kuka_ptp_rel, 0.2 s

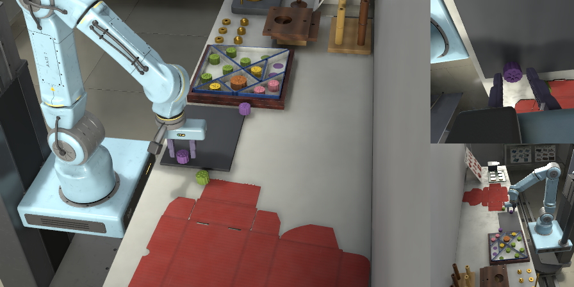R joints 10 -3 -2 134 -16 58 -121, 339 -59 34, 0 0 -100, 100 7 0, 38. Torso joints 290. Camera 694 -1077 942, -19 75 -64, 98 20 -6

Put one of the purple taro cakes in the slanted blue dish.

PTP_REL {A1 -0.04, A2 0.68, A3 0.04, A4 -0.07, A5 0.24, A6 -0.72, A7 0.28}
